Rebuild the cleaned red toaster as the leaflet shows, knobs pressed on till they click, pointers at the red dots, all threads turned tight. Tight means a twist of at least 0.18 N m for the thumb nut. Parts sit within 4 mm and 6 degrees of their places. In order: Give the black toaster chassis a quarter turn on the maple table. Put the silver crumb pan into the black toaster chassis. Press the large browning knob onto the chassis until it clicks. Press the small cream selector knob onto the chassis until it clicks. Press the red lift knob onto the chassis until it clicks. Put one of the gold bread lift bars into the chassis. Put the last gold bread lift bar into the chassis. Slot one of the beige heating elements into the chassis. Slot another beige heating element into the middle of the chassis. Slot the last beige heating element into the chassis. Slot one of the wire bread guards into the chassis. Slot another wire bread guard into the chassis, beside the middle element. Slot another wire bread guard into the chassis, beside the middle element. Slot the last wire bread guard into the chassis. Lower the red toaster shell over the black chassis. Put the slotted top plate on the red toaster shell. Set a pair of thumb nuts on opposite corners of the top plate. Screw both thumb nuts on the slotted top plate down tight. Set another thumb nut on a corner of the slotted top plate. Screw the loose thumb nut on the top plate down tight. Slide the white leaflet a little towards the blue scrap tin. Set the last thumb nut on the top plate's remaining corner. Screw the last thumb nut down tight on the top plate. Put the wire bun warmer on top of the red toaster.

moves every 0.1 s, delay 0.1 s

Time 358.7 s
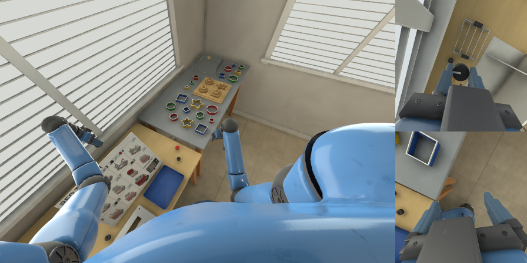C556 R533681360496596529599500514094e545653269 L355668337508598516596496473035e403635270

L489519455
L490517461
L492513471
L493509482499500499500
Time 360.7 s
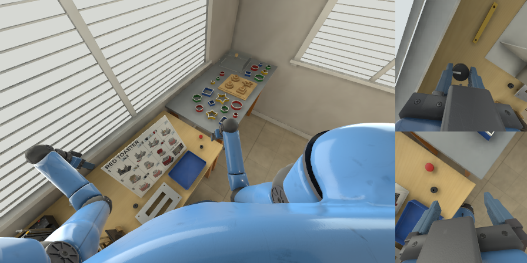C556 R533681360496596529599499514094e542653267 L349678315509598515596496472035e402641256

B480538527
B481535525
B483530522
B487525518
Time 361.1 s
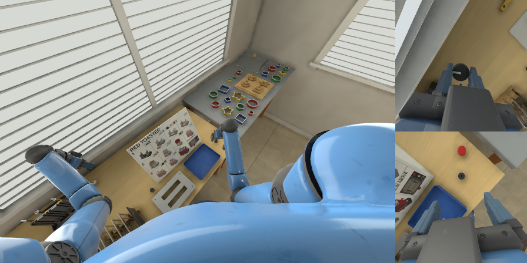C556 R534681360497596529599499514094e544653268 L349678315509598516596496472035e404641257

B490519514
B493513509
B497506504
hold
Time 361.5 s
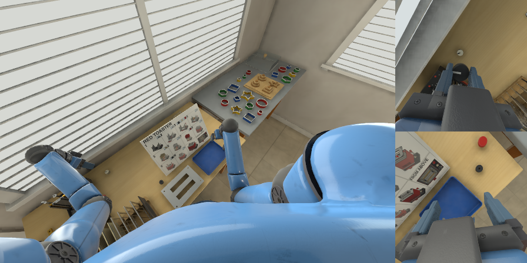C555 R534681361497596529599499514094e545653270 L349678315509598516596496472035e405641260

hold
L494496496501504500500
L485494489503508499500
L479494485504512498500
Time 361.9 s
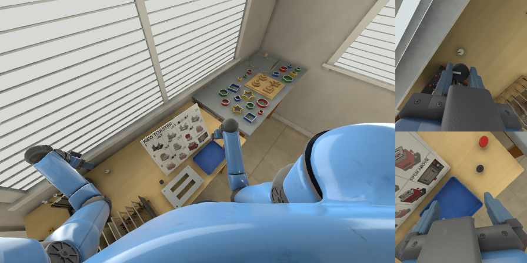C556 R533681360496596529599500514094e544653268 L345676312510598517594496466035e402640258

L476496484505515499500
L478501484506516499500
L481507485506516499500
L484519484505516499500
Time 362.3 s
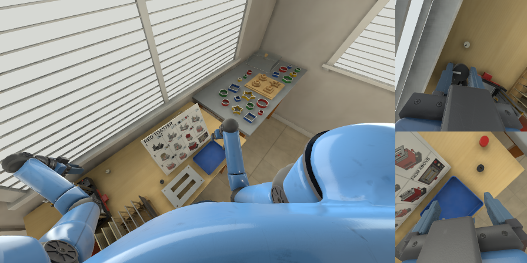C556 R534681360496596529599499514094e545653269 L336677306518596522583498444035e395636256

L486529483505515499500
L491535483504511499500
L494533486503507499500
L497526490
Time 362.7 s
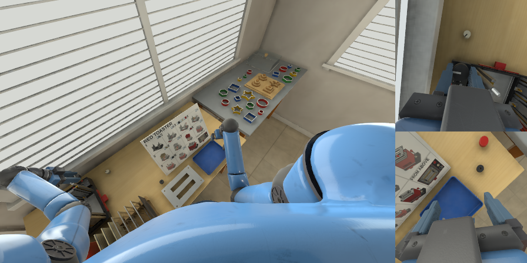C556 R534681360496596529599499514094e545653269 L331691299524594524572500430035e391634253

L498517494500501501500
L500508497
hold
hold
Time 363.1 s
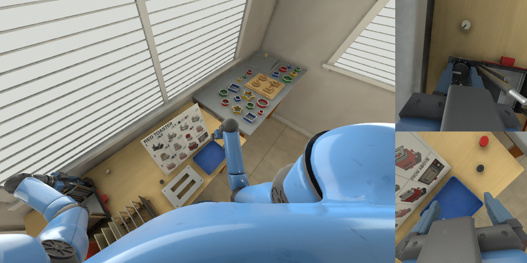C556 R533681360496596529599499514094e545653269 L331696297524594524571500429035e390635252

L500500500
hold
hold
hold
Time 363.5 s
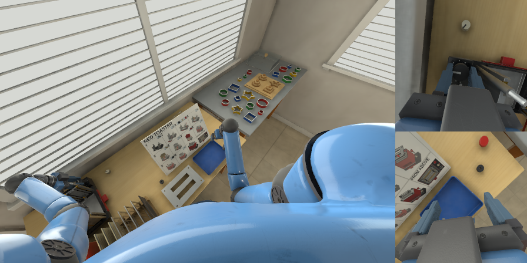C556 R533681360496596529599499514094e545653269 L331696297524594524571500429035e391635252

hold
L499499500
L499499499
hold
hold
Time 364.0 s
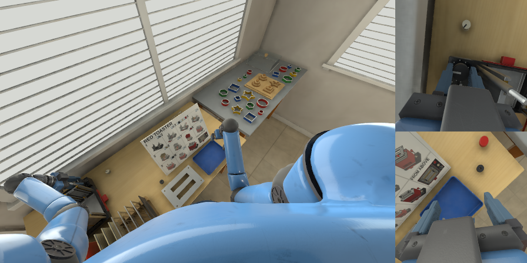C556 R533681360496596529599499514094e545653269 L331696297524594524571500429035e390634252

hold
L500504500500501499500
L499508500500502499500
L499509500
L500508500
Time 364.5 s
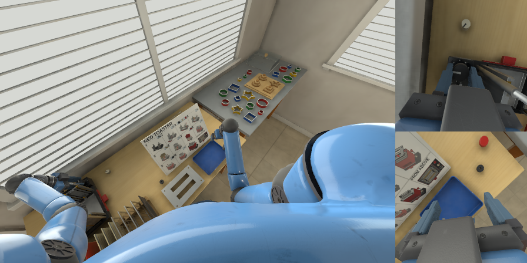C556 R533681360496596529599499514094e545653269 L330699297525594524570499428035e389633253

L500508500
L500507500
L500506500
L500507500
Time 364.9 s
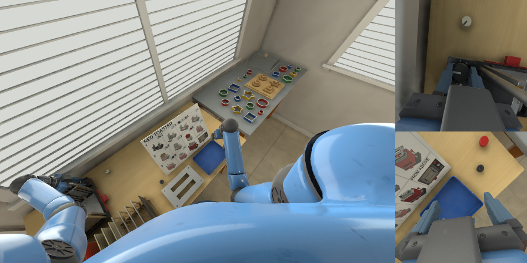C556 R533681360496596529599500514094e544653269 L330702298525594524570500428035e388633253

L501510500
L501512500500500500500
hold
L500512500
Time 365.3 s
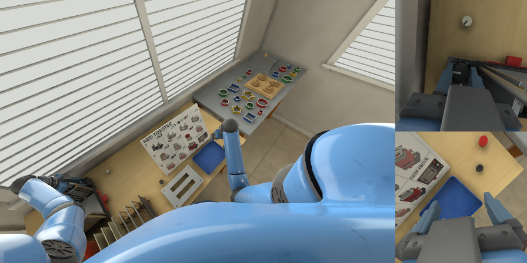C555 R533681361496596529599500514094e543653270 L329702298524594525570501428035e386632254

hold
hold
L500508500
L501504500
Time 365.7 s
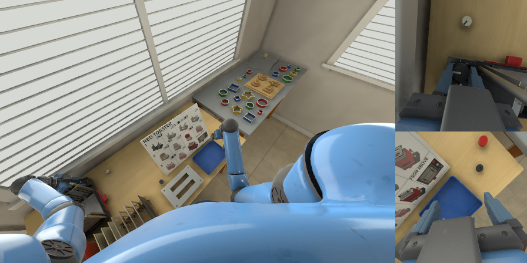C556 R533681360496596529599500514094e544653269 L329702298525594524570500428035e387632253

L501500500
L500498500
L500497500
hold
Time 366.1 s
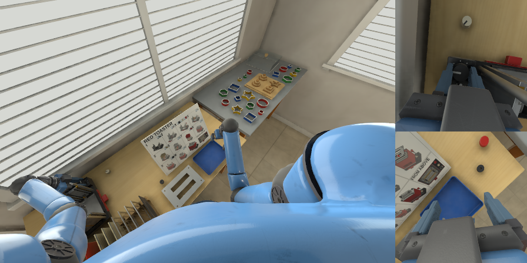C556 R534681360496596529599499514094e545653269 L331702297524594524570500428035e389633253

hold
L500497500500500500510
hold
hold
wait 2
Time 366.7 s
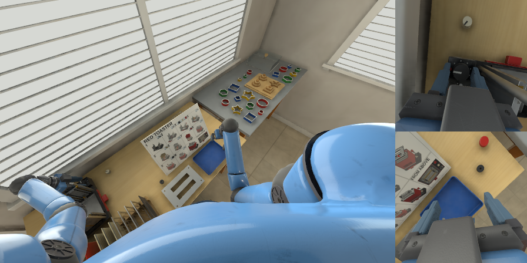C556 R533681360496596529599499514094e545653269 L330701297524594524570501428045e389633253

hold
L500499500
L500488500
L501474501
L503463505
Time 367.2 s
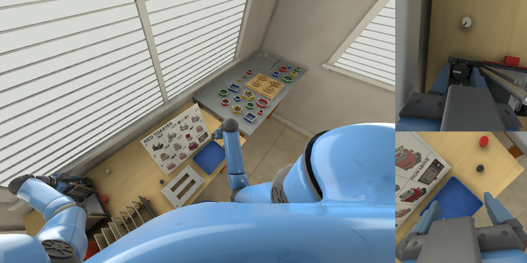C556 R534681360496596529599499514094e545653269 L330695298524594524570501428045e390634252

L504459511499499500500
L506465519498494500500
L508476525496488500500
L509488524495484500500
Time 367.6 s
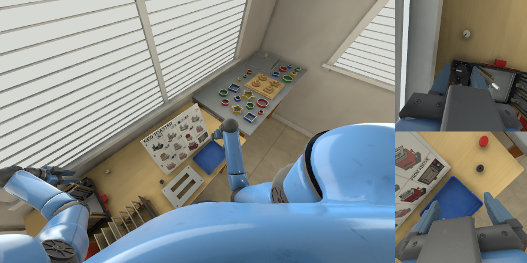C556 R533681360496596529599499514094e545653269 L333680305521595523576499435045e391634256

L510496521495483500500
L512502517496482500500
L513506513496482501500
L514510510496483501500
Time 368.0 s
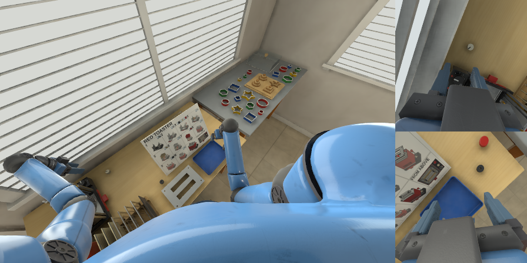C556 R533681360496596529599499514094e545653269 L337680312515596522590496456045e397636259

L515513508497482501500
L516515507497482502500
L516518505497482502500
L516521503498482502500
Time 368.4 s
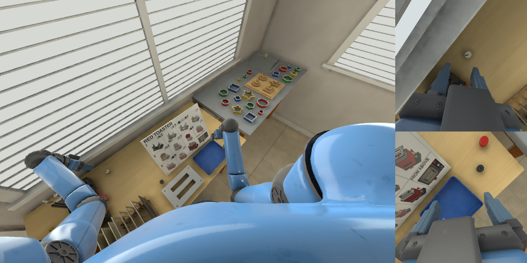C556 R533681360496596529599499514094e545653269 L344686316507598519598496482045e405641258

L515524502498483501500
L512526502499484501500
L509525503499485502500
L505521502499489501500
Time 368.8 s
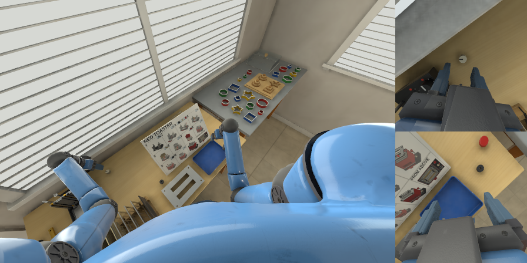C556 R533681360496596529599499514094e545653269 L350697317500598518600498509045e412645256

L502514502500493501500
L500507501
hold
L500499500
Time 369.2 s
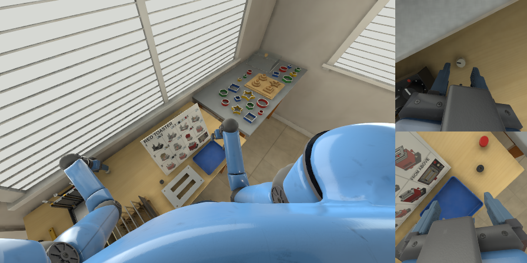C556 R533681360496596529599499514094e545653269 L351703318497598517598500518045e413645256

hold
hold
L500511501500498500500
L500522502500497500500
L501526502500498500500
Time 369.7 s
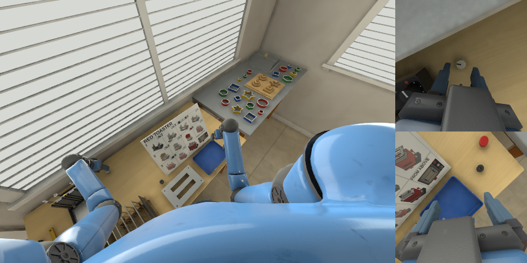C556 R533681360496596529599499514094e545653269 L351708318497598517598500520045e413645256

L500524501
L500519500
L501513499
L501507499
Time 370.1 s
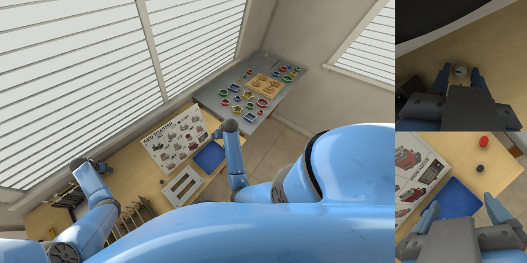C556 R533681360496596529599499514094e545653269 L351717319497598517598500520045e412645257

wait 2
L500500500500500500460
L500500500500500500460
L500499500500500500460
hold
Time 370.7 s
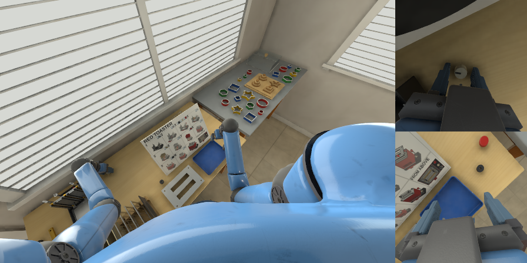C556 R533681360496596529599499514094e545653269 L351717319497598517598500520045e412645257

L500500500500500500460
hold
hold
hold
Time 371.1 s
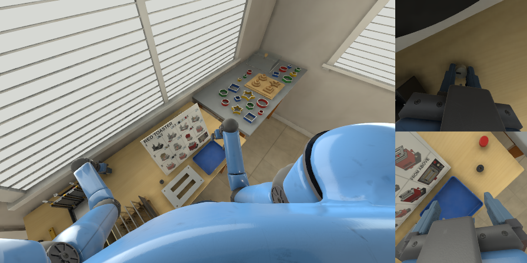C556 R533681360496596529599499514094e545653269 L351717319497598517598500520025e412645257

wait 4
L500501500
hold
hold
L500491500
L499480499
L493469494500504500500
